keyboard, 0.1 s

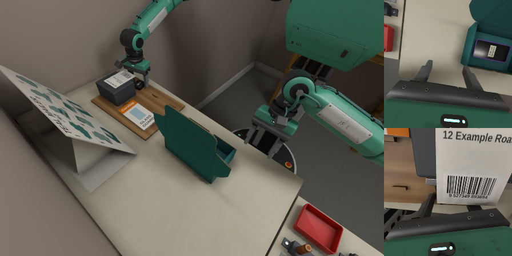R -215 597 764, 1 100 0, -92 1 40, 65. L 238 488 338, -20 95 -24, -78 0 63, 70. Base. Camera 626, 5 77 64, 100 -6 0

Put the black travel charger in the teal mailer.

R> f1
